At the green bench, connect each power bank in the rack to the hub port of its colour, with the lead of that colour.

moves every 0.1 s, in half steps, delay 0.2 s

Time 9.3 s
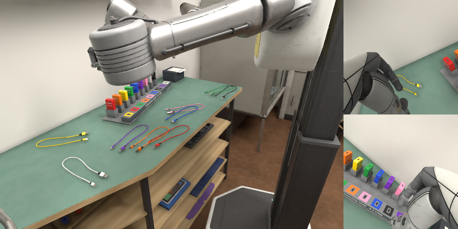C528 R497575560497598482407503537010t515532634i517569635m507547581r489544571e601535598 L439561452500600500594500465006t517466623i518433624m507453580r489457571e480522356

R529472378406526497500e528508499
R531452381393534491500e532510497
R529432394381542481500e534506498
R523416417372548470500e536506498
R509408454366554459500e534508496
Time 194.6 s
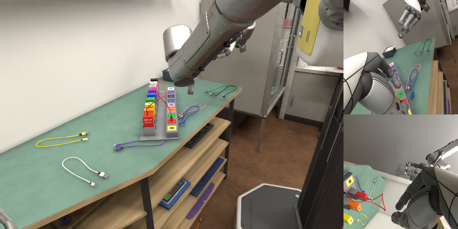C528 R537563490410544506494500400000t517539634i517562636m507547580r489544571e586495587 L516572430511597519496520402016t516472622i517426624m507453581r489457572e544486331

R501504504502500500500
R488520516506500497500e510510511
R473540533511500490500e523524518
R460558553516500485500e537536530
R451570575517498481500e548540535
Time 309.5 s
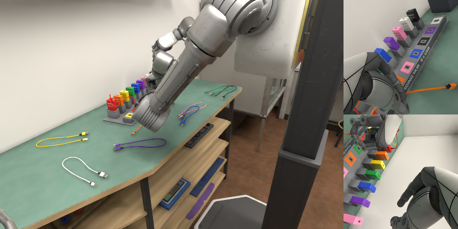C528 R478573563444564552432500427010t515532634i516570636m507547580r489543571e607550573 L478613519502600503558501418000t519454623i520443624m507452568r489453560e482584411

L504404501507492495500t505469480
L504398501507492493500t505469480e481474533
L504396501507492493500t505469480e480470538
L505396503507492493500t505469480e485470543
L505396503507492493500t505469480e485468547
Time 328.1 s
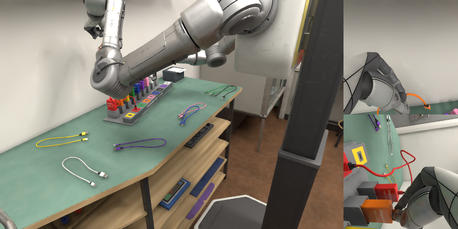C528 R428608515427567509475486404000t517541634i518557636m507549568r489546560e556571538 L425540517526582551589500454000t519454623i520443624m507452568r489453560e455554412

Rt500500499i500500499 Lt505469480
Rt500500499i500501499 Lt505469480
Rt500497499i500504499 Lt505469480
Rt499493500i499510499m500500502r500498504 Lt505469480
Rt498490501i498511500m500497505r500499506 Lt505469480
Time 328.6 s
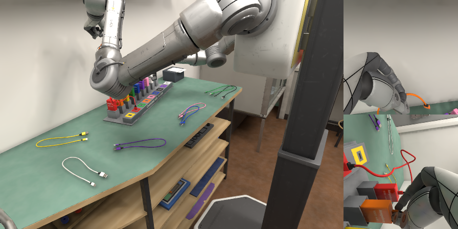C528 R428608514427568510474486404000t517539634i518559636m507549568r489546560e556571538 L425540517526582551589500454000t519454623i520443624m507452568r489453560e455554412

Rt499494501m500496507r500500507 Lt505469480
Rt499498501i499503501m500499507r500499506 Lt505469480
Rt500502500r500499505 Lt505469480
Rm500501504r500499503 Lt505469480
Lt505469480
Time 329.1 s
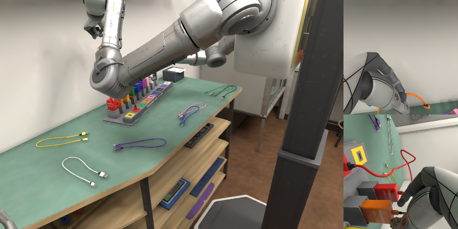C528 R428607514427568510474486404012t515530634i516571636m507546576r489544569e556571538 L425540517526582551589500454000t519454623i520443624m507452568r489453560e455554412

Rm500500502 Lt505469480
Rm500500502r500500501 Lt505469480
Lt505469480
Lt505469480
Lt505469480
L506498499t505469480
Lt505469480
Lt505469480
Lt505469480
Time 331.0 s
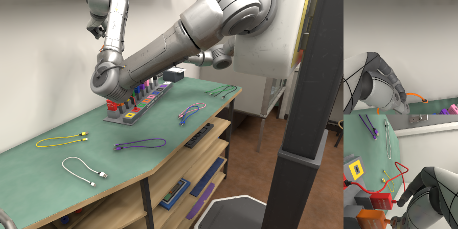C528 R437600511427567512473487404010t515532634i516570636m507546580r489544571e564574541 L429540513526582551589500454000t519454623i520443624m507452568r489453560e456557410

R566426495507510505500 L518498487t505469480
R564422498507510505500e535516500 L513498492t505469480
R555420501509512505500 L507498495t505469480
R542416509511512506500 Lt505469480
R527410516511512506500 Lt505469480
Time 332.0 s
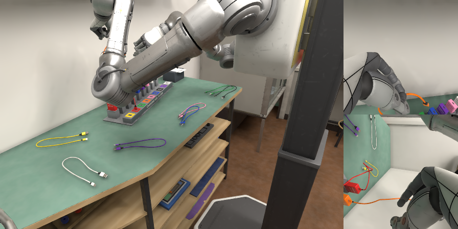C528 R460559515425556535457498410010t515532634i516570636m507546580r489544571e575576547 L434540509526582551589500454000t519454623i520443624m507452568r489453560e457559407

R503480504 Lt505469480
Lt505469480
R502498500 Lt505469480
Lt505469480
Lt505469480
Lt505469480
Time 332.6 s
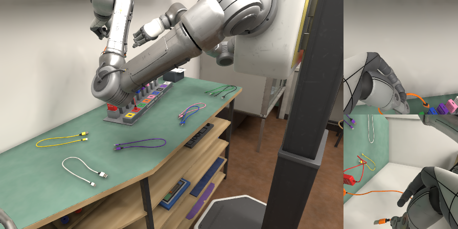C528 R460550518425553540453500412010t515532634i516570636m507546580r489544571e571572548 L434540509526582551589500454000t519454623i520443624m507452568r489453560e457559407

Lt505469480
Lt505469480
Lt505469480
Lt505469480
R500498500502496500500 Lt505469480
R498500502504492497500 Lt505469480
R495502507507484495500 Lt505469480
R490504512513476494500 Lt505469480
R488504512515470491500 Lt505469480
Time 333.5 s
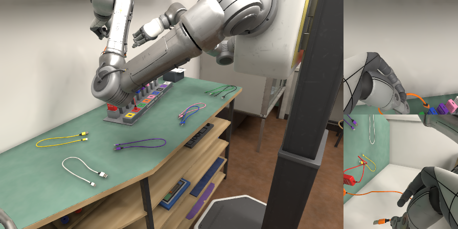C528 R460550518425553539455501411010t515532634i516570636m507546580r489544571e571571549 L434540509526582551589500454000t519454623i520443624m507452568r489453560e457559407

R488504512515468491500 Lt505469480
R486504512515466491500 Lt505469480
R486504512514466490500 Lt505469480
R486504512514466490500e477444522 Lt505469480
R486504512514468490500e472450513 Lt505469480
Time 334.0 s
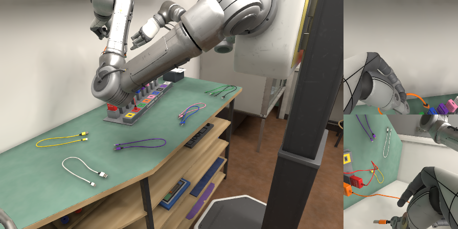C528 R455552521420555525482517403010t515532634i516570636m507546580r489544571e570557561 L434540509526582551589500454000t519454623i520443624m507452568r489453560e457559407

R484504513514468490500e467450509 Lt505469480
R484504513515468491500e464452504 Lt505469480
R482506511515470491500e463462496 Lt505469480
R479510508511476492500e462470490 Lt505469480
R476516504507486495500 Lt505469480
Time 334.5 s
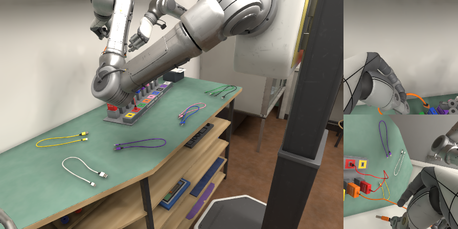C528 R450554524420560507514531406010t515532634i516570636m507546580r489544571e564543565 L434540509526582551589500454000t519454623i520443624m507452568r489453560e457559407

R474518502504494497500 Lt505469480
R480516499 Lt505469480
R488512500 Lt505469480
R494506501 Lt505469480
Lt505469480
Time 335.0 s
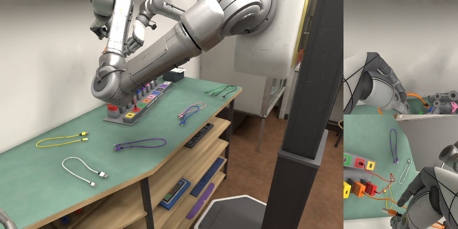C528 R443559526422563501528535411010t515532634i516570636m507546580r489544571e556539562 L434540509526582551589500454000t519454623i520443624m507452568r489453560e457559407

Lt505469480
Lt505469480
Lt505469480
R502498500501498504500 Lt505469480
R500500500502498510500i500498500 Lt505469480
R500500500499498508500t501504500i501494500 Lt505469480
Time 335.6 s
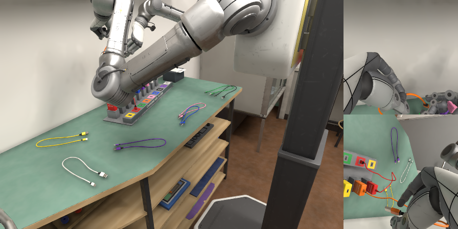C528 R442560526422563501527536411010t515532634i516570636m507546580r489544571e555539561 L434540509526582551589500454000t519454623i520443624m507452568r489453560e457559407

Ri501494500 Lt505469480
Rt501504500i501493500 Lt505469480
R504498497t501504500i501494500 Lt505469480
Ri501494499 Lt505469480
Rt501504500i501493499 Lt505469480
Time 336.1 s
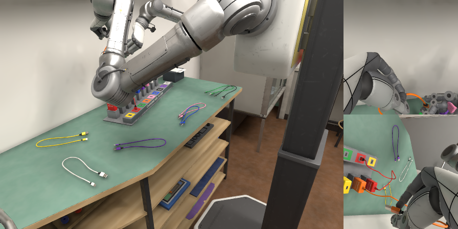C528 R442560526419559500527537411003t516536634i517564636m507547580r489544571e556541561 L434540509526582551589500454000t519454623i520443624m507452568r489453560e457559407

Rt500501500 Lt505469480
Rt501516495i502484494m500500498r500500498 Lt505469480
Rt503530487i505472485m500500496r500500497 Lt505469480
Rt505538480i508466478r500500497 Lt505469480
R506504499500502500500t504537481i507466479m500500496r500500497 L501506504t505469480
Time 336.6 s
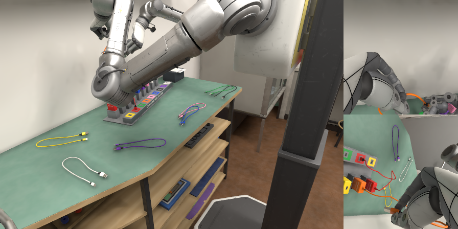C528 R442560526419559500527537411000t516538634i518557636m507547580r489544571e556541561 L434540509526582551589500454000t519454623i520443624m507452568r489453560e457559407

R512512500498504500500t505537481i508465479m500500497r500500497 L495518509t505469480
R522526500494510501500t504536482m500500497r500500497 L500532514t505469480
R531540503492514501500t504536482m500500497r500500497 L511546516t505469480
R541554503490518500500t504536482i508464479m500500497r500501497 L525562518t505469480e524534496
R549566504488522500500t504536482m500500497r500501497 L536572520t505469480
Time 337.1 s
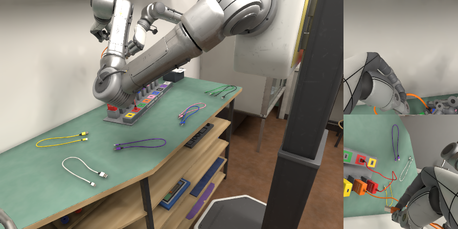C528 R444563526419559502523535409000t517541634i518557635m507547574r489544566e559544562 L433544511527582551589499454000t519454623i520443624m507452568r489453560e458561407

R555574503486526500500t504535482i508463478m500500497r500501497 L542582521t505469480
R555578503484528501500t504535482m500501497 L544586521t505469480
R551580502484528501500t504535482r500501498 L542588520t505469480
R545584503484528501500t504535482m500501498r500502499 L539590518t505469480
R537584502484530501500t504535482m500501499 L533590517t505469480
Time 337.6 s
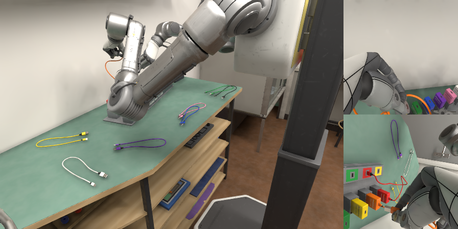C528 R457582528421560512502523403000t517541634i518557635m507547569r489545561e578561561 L442565517526582551589500454000t519454623i520443624m507452568r489453560e468572406

R530584499484530499500t504535482e550572447 L527590516t505469480
R522582498486528498500t504535482e539566443 L518586513t505469480
R512574500486526500500t504535482e527554445 L512578510t505469480
R503562504488522498500t504535482e513538453 L504564510t505469480
R493550507491516497500t504535482 L493550509t505469480
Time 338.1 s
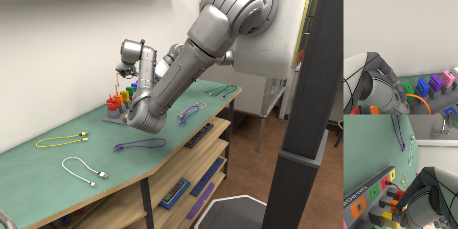C528 R466606529426564524476508403000t517541634i518557635m507549568r489547560e593580549 L450590522526582550589500454000t519454623i520443624m507452568r489453560e480584405

R485534507493512497500t504535482 L485536509t505469480
R481520507t504535482 L481520509t505469480
R485508505500502498500t504535482 L483508507t505469480
R488502504t504535482 L488502504t505469480
R494498501t504535482 L496498501t505469480
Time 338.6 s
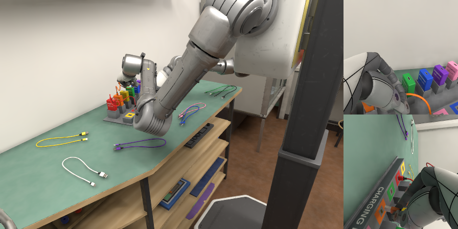C528 R465618531431567528462500407000t517541634i518557635m507549568r489547560e593586541 L448603525527582550589499454000t519454623i520443624m507452568r489453560e483586406

R500496500500500500500t504535482 L500498500t505469480
Rt504535482 Lt505469480
Rt504535482 Lt505469480
R500498498t504535482 Lt505469480
Rt504535482 Lt505469480
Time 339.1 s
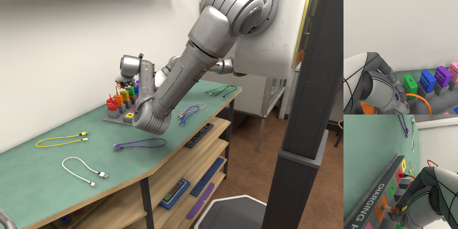C528 R462619532432568528462500407000t517541634i518557635m507549568r489547560e591585541 L446604526526582551589500454000t519454623i520443624m507452568r489453560e483586407

Rt504535482 Lt505469480
R499498496t503535482 L499498496t505469480
Rt503535482 Lt505469480
Rt503535482 Lt505469480
Rt503535482 Lt505469480
Rt503535482 Lt505469480
R502500498496500501500t503535482 L502500500t505469480
R502506500486496502500t503535482 L504506497t505469480
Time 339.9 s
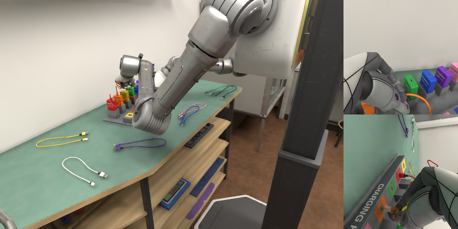C528 R462619532432568528462500407000t517541634i518557635m507549568r489547560e591586541 L445604526526582551589500454000t519454623i520443624m507452568r489453560e483586407

R502510502480494503500t503535482 L504510497t505469480
R500508502t503535482 L500508500t505469480e494496501
R496502503t503535482 L494504501t505469480
R494502501t503535482 L492500501t505469480
R494500501t503535482 L494500501t505469480
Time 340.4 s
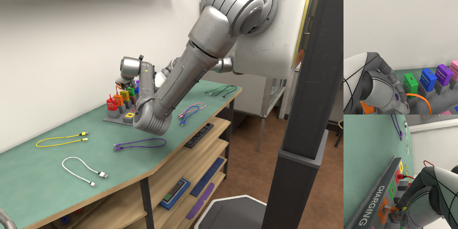C528 R462621532430569520464490407000t517541634i518557635m507549568r489547560e591584543 L445606526526582551589500454000t519454623i520443624m507452568r489453560e483586406

R494500501t503535482 L494500501t505469480
R496500501500500502500t503535482 L494498501t505469480
R498500498501500508500t503535482 Lt505469480
R502500498504500513500t503535482 Lt505469480
R508502497509498521500t503535482 L506500497t505469480
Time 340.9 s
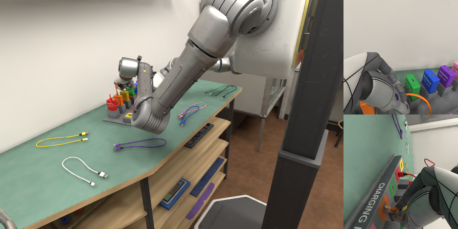C528 R460622533430569519465490407000t517541634i518557635m507549568r489547560e589583544 L443606527527582551589500454000t519454623i520443624m507452568r489453560e482585407

R511504494510496527500t503535482 L509502494t505469480
R511506494508494525500t503535482 L509502494t505469480
R508508497507494519500t503535482 L508502497t505469480
R506510497506498513500t503535482 L506506499t505469480
R505510495503500508500t503535482 L504506497t505469480
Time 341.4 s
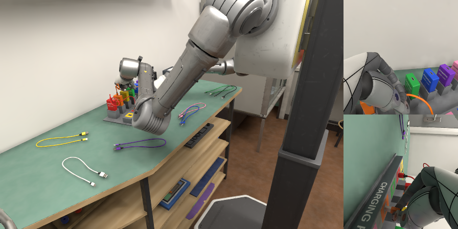C528 R461622532418553522469491405000t517541634i518557635m507549568r489547560e596585543 L444607526526582551589500454000t519454623i520443624m507452568r489453560e483585407

R503508495501500504500t503535482 Lt505469480
Rt503535482 L502500498t505469480
Rt503535482 Lt505469480
Rt503535482 Lt505469480
Rt503535482 Lt505469480
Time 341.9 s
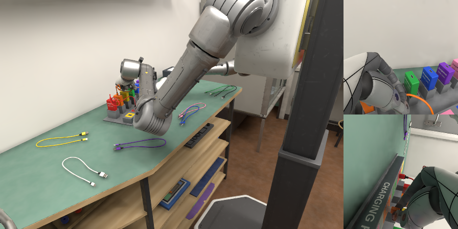C528 R462623532414546523470491405000t517541633i518557635m507549568r489547560e598586542 L445608526526582551589500454000t519454623i520443624m507452568r489453560e483586406

R502504498500498498500t502535482 Lt505469480
R502508498497496496500t502535482 L500500498t505469480
R502510498t502535482 L500502498t505469480
R502512498498498498500t502535482 L502504500t505469480
R502514498498498498500t502535482i508462477 Lt505469480
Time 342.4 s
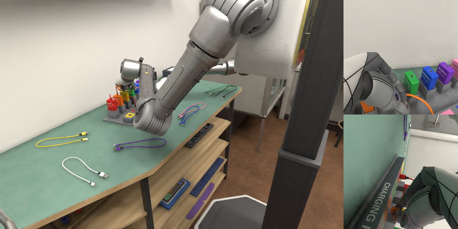C528 R462623532414546522471491405000t517541633i518558635m507549568r489547560e597585544 L445608526526582551589500454000t519454623i520443624m507452568r489453560e483586406

R502516498497498496500t502535482 L500502498t505469480
R500516498497498496500t502535482 L498504498t505469480
R500518498497498496500t504535482i508463478 Lt505469480
R502520500t504535482 L500502500t505469480
Rt504535482 Lt505469480
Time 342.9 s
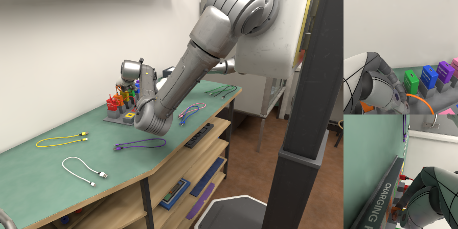C528 R462624532414547519473489404000t517541633i518558635m507549568r489547560e596584545 L445609526526582551589500454000t519454623i520443624m507452568r489453560e484586406

R500516498t504535482 Lt505469480
Rt504535482 Lt505469480
Rt504535482 Lt505469480
R500508498t504535482 Lt505469480
R499504496502500498500t504532485i507466481 Lt505469480
R499502496t501515494i503484493 Lt505469480
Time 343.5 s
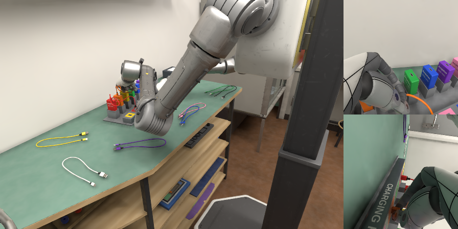C528 R462625532414547519473489404000t517541633i518558636m507549568r489547560e596584545 L445609526526582551589500454000t519454623i520443624m507452568r489453560e484586407

R499500496500502500500t500500499i500501500 Lt505469480
Rt500499500 Lt505469480
Lt505469480
Ri500500499 Lt505469480
Rt500499500i500501500 Lt505469480
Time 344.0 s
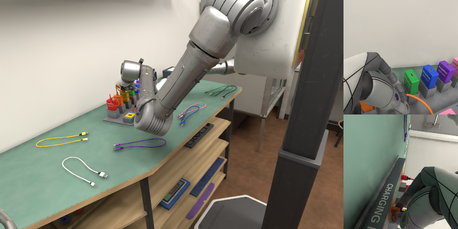C528 R462625532414548520472490405000t517540633i518559636m507549568r489547560e597584544 L445610526526582551589500454000t519454623i520443624m507452568r489453560e484586406

Rt499496500i499507500m500499502r500499502 Lt505469480
Rt499491500i499511500m500500502r500498505 Lt505469480
Ri499508500m500499507r500499506 Lt505469480
Rt499496500m500499505r500499506 Lt505469480
Rt500500501m500497505r500499505 Lt505469480
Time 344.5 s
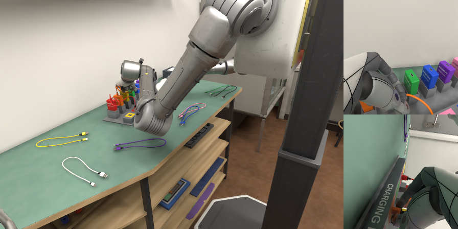C528 R462625532414548520472490405006t516534634i517566635m507548569r489546562e597584544 L445610526526582551589500454000t519454623i520443624m507452568r489453560e484586406

Rm500498504r500498504 Lt505469480
Rr500499503 Lt505469480
Rt500501500m499500502 Lt505469480
Rm499501502 Lt505469480
Lt505469480
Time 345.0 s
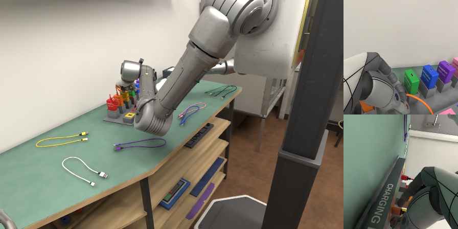C528 R462625532414548520472490405010t515531635i517570636m507545578r489544571e597584544 L445610526526582551589500454000t519454623i520443624m507452568r489453560e484586406

Lt505469480
Rm500501502 Lt505469480
Lt505469480
R504498497 Lt505469480
Lt505469480
Lt505469480
Lt505469480
Lt505469480
R504496497 Lt505469480
R510490496 Lt505469480
R517482495502500500500 L501498496t505469480
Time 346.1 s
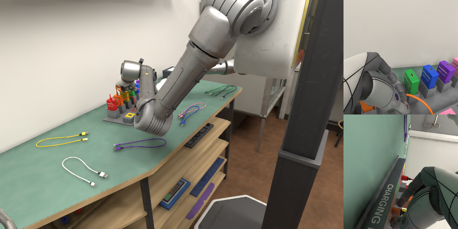C528 R462625532414548520472490405011t515531635i517570636m507547580r489544571e597584544 L445610526526582551589500454000t519454623i520443624m507452568r489453560e484586406

R529474491 L498494488t505469480
R537462488 L496490478t505469480
R537450492e535502500 L495484468t505469480
R534440498e532496507 L492482463t505468480
R531430503e527490516 L491486469t505468480
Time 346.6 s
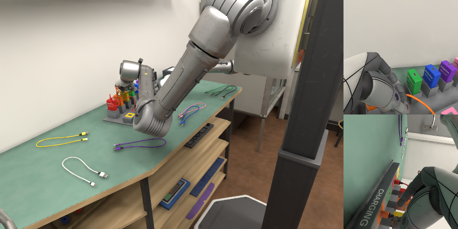C528 R469618530415548520472490404011t515531635i517570636m507547580r489544571e604585544 L445608523526582551589500454000t519454623i520443624m507452568r489453560e484587404

R527422506e522484521 L492488477t504471483i507527479r500501500
R524422510e518482521 L491490483t501485491i503513489m500500502r500502503
R521430507e513482520 Lt498511498i499488498m500501505r500501505
R516446501e509484517 Lt496526500i497474500m499501510r500503508
R510466500e504488512 Lt500502501i499493503m499501509r500503508
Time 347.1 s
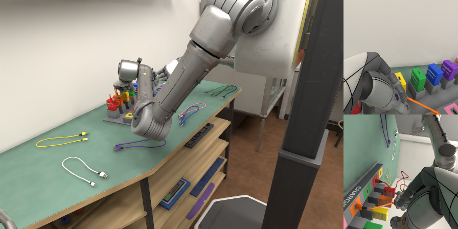C528 R477598533415548520472490405011t515531635i517570636m507547580r489544571e612583548 L445607519527582550589499454000t519455623i520444624m507452569r489454562e483587399

Re499494508 Lt501495500i501506501m500500508r500501508
R502496500 Lt501493499i501509499m500499506r500500506
Lt499504499i499499499r500499504
Lt499509499i499492499
Lt498510500i498490500
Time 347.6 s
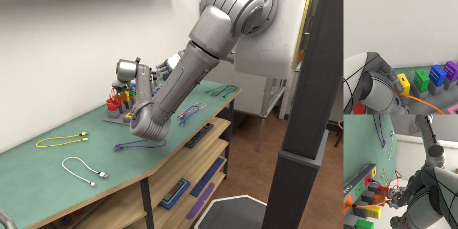C528 R479592533415548520472490404011t515531635i517570636m507547580r489544571e614580550 L443606517526582551589500454001t518462623i519436624m507453582r489457573e482586398

Lt498511500i498489500m500500498r500500499
Lt498511500i498490500
Lt498511502i499490502m500501497r500500498
Li499493502
Lt499505503m500500499
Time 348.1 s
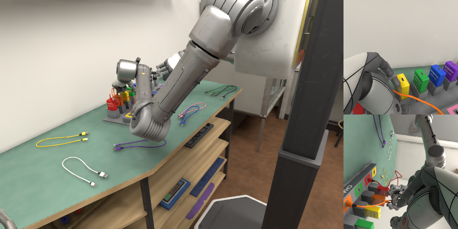C528 R479592533414548520472490404011t515531635i517570636m507547580r489544571e614580550 L443606517526582551589500454025t515478622i517420624m507452581r489457573e482586399

Lr499500499
L499494496
L497486492r500500499
L493476485m500500501
L490462477
L488448474
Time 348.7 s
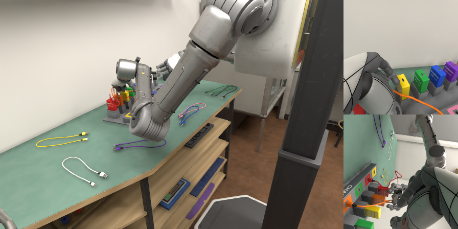C528 R479592533414548520472490404011t515531635i517570636m507547580r489544571e614580550 L443605517527582551589500454034t514484626i516415626m507453580r489457571e482586398

L490434475
L490428477e466472489
L493440483e468474493
L496458488
L499478494
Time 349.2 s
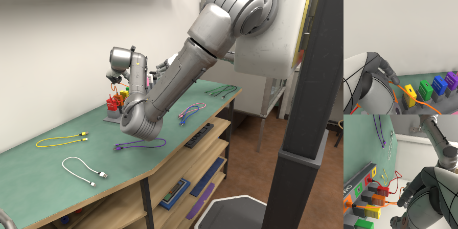C528 R479592533414548520472490404011t515531635i517570636m507547580r489544571e614580550 L440592512526582551589500454034t514484626i516415626m507453581r489457571e475581394

hold
hold
L501490496i500499501
L498478490t500501500
L495464483
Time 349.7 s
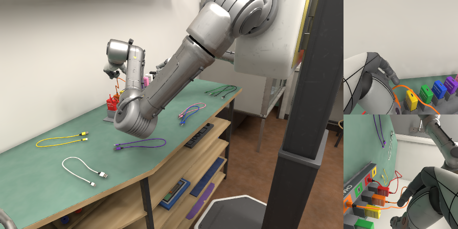C528 R479592533414548520472490404011t515531635i517570636m507547580r489544571e614580550 L439585510526582551589500454034t514484626i516415626m507453581r489457571e473579394

L494452479
L494446477i500499501
L492448477
L495460483
L496472487
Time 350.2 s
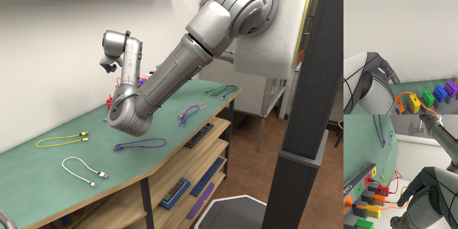C528 R479592533414548520472490404011t515531635i517570636m507547580r489544571e614580550 L437575505526582551589500454036t514485626i516414627m507453581r489457571e469575392

L499486494
L502494498
hold
hold
R493492495500500498500
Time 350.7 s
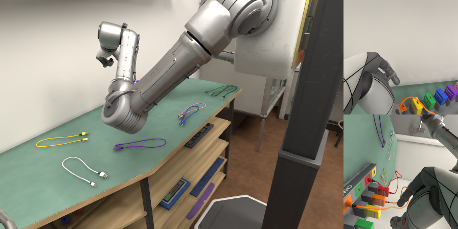C528 R479592533414548520472490404011t515531635i517570636m507547580r489544571e614580550 L436569503526582551589500454036t514485626i516413628m507453581r489457571e466572391

R480486489501502496500
R463476484503504491500
R450466478502504488500
R437458472501504484500
R430454469501506482500e389488488
